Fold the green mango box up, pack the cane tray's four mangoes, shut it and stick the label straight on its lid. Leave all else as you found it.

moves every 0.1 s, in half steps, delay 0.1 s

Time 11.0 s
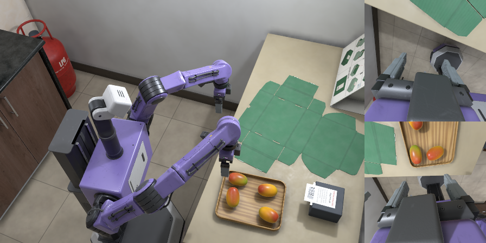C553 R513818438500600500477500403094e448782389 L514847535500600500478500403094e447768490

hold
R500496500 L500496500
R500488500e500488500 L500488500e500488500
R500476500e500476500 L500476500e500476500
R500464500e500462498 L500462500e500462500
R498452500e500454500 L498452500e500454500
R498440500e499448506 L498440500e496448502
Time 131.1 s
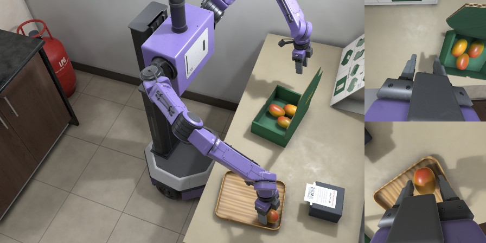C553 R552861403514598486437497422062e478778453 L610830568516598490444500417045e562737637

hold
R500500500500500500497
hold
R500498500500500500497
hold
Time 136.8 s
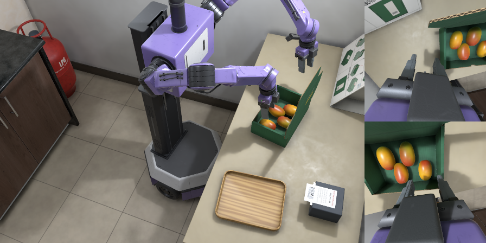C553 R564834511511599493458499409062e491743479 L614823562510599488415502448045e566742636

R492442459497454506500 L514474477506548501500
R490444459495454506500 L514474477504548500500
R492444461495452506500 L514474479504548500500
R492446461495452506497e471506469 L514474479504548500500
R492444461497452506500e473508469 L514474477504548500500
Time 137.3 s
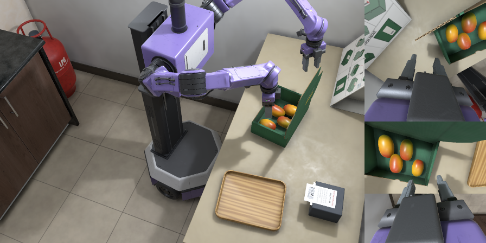C553 R563822502510599495492495400056e484743472 L617818557506599488402503481045e569744632

R492446459497452506500e473508471 L514472477504548500500
R492446459497452506500e474506477 L516474478506548501500
R492446459496452504496e476506479 L516474480506548501500
R494450461498454502500 L516474480504548500500
R496458459500456500500 L514474479504546500500
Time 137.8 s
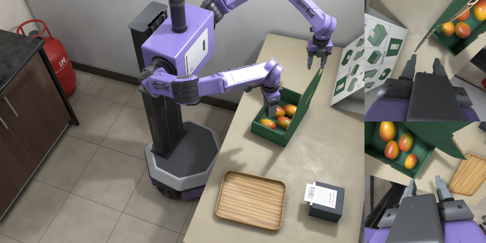C553 R561810494509600496528493404052e478744466 L620812552501600491401503517045e571747625

R502470458504458496500 L514472477504546500500
R508484459511460491500 L514474477504548498500
R516498459518464486500 L516474478504548498500
R520510460522466480497 L516476480504546500500
R524518458524468476500 L510482485504532500500
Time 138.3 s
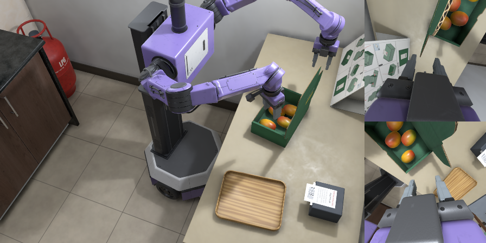C553 R562807486514599506552497414052e473751459 L623807548499600494412502547045e572750617

R524520458527470475500
R524520458527470475500e478570462
R524520460529470475500 Le504506502
R524520460529470475500
R524520458529470475497
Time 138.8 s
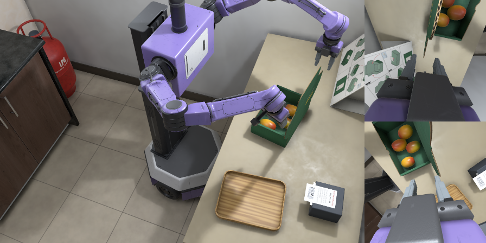C553 R568811476528590532571502430049e469765451 L624806547498600495417501556045e573751615

R524520458527470475500
R522518460527472475500
R515514473518480482500
hold
R502502496502496496500
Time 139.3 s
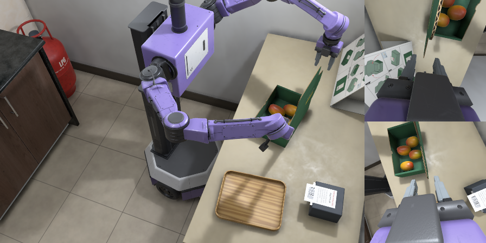C553 R572815469534579551583501444046e470774450 L624806547498600495417501556045e573751615

hold
hold
hold
R500500500
hold
hold
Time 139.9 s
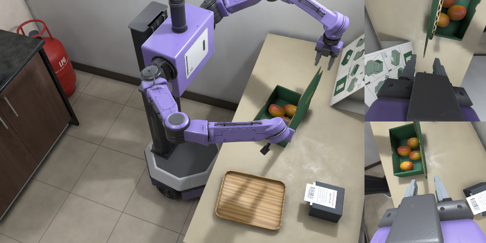C553 R572815469534579552583501444046e470774450 L624806547498600495417501556045e573751615

R507514511 L502518498
R514530520 L502538496
R521544526 L503556494500500502500
R523544526 L505556494
R516530518 L502540496
R507514511
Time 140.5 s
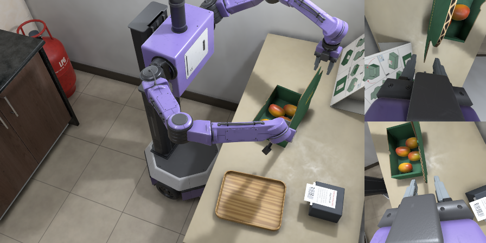C553 R576822473533579552583501444046e473776451 L625815546497600495417500556045e574754614

hold
R498500500500500500460 L498500500500500500460
R498500500500500500460 L500500500500500500460
R500500500500500500460 L502500500500500500475
hold
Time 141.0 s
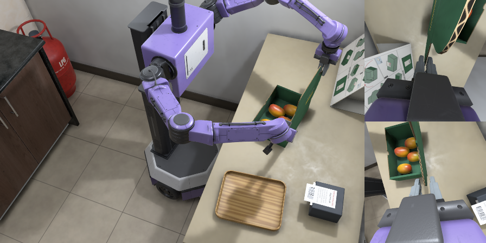C553 R576822474534579552583501444006e474777451 L625815546497600495417500556002e574755614

L500500500
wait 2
R495500506500516500500 L494500503500484500500
R489500511500532500500 L487500507500468500500
R482500516500544500500 L481500510500456500500
R482500520500546500500e443484484 L477500510498452498500
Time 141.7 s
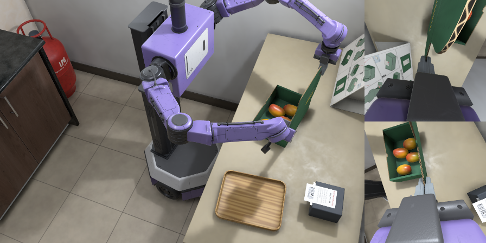C553 R575822475539579547576501436006e468775449 L623815547497600495412500547002e574753616

R482502520500548498500e449484487 L477502508498450498500
R484502522500548498500e457480492 L475502508498450498500
R485502525498548498500e460476494 L475502506498450500500
R487502525498548496500 L473502505496452498500e490478523
R487504527498548496500 L474502503496452498500e488478523
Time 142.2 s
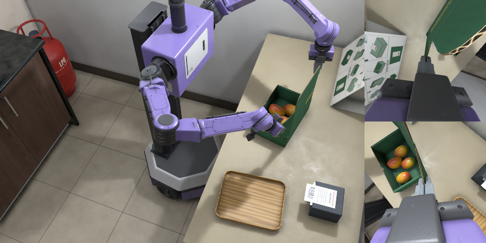C553 R571822479554578530549499413006e458770447 L618815548501600494401502513002e571747621

R489504529499546494500 L472504501494452497500
R489504529497546494500 L470504501494452497500
R491506529497546492500 L470506499492452495500
R493508529497548492500 L468506499490452495500
R493508529497548490500 L468508499490454495500
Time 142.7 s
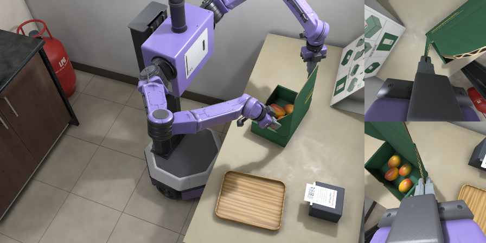C553 R568823484565575508517496401006e457764449 L612816549507599491403505478002e567741626

R495508528497548490500 L468508497490454495500
R497508528497546488500e545490515 L470508495490454495500e477472508
R501508526497546488500e557492518 L471508493488454497500
R501508526497548488500e566494523 L471508493488454497500
R505508527499548488500e573488529 L473508491488454499500
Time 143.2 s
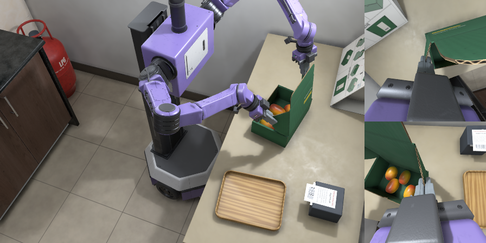C553 R566824491570569481479495402006e466761452 L605818548517598486419506442002e562735627

R505508527501548488500e577488536 L475508489488454499500
R508508525501548488500 L475508487488454499500
R506508523499546486500 L475510487486456497500
R502516522494538479500 L472516495483464490500
R494522521489528473500 L470524503478474480500
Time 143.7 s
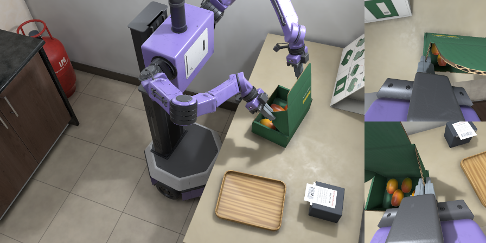C553 R567826496566564461450499414006e481758460 L600819547524596484440501420002e555728623

R486530521481516466500 L467534511475486471500
R482534518478508464500e559534532 L466538515475494467500
R485530513479502468500 L471532513481500474500e376450391
R489522509484500476500 L474530518490500483500e388472390
R491518505488500483500e523534510 L476530520499500492500e467494465
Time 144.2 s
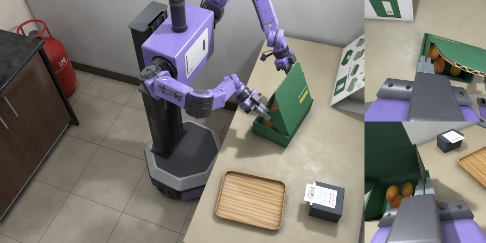C553 R564832500575539447442502419006e492763466 L594826549546583469447498415002e531717606

R493516505489500487500e518540504 L482524514495500491500e552510547
R495516506489500487500e514548499 L489524507491500489500e601524593
R499514508491500489500e510548497 L496520502487500489526e593530580
R500510504493500491500 L498512500491500493500e552522541
Le524512517
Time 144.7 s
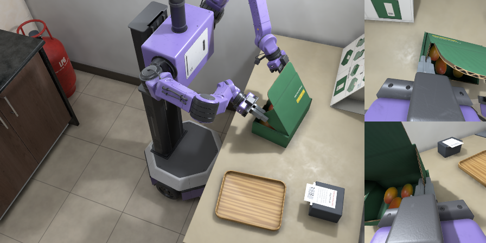C553 R563835501579529445442502418006e495772466 L592830551553577465447498415028e544720617

hold
Le505504507
Le527516529
Le551532553
R502500500 L500502500e569550573
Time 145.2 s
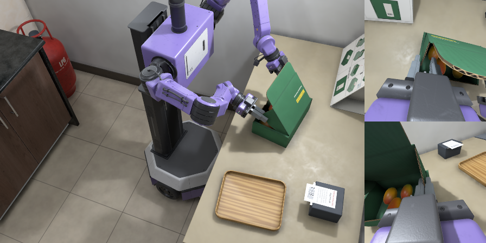C553 R562835501579528445442503418006e495772466 L592830550553577464447497415028e549723622

Le574564580
Le572576580
Le567584577
Le561590570
Le554594564
